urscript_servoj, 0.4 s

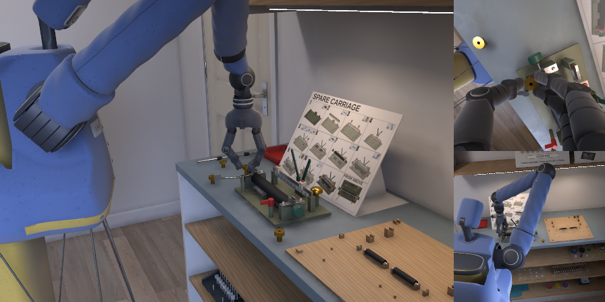R joints 131 18 -124 126 -53 21 -150, 581 -16 95, 0 0 -100, 96 -29 0, 15, tips 0 -20 176, 15 18 178, -15 17 177. Torso joints 588. Base. Camera 323 -1454 597, 13 94 -30, 99 -15 -5
servoj([2.2894, 0.3192, -2.1599, 2.1952, -0.9178, 0.3681, -2.6257])
rq_move(230)
set_thumb([0.000, -0.020, 0.176])
set_index([0.015, 0.018, 0.178])
set_middle([-0.015, 0.017, 0.177])
set_torso([0.588])
set_base([0.000, 0.000, 0.0000])

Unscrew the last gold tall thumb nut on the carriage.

servoj([2.3049, 0.3137, -2.1799, 2.1979, -0.8935, 0.3705, -2.8728])
rq_move(219)
set_thumb([0.000, -0.022, 0.176])
set_index([0.015, 0.020, 0.177])
set_middle([-0.015, 0.021, 0.177])
set_base([0.000, 0.000, 0.0001])
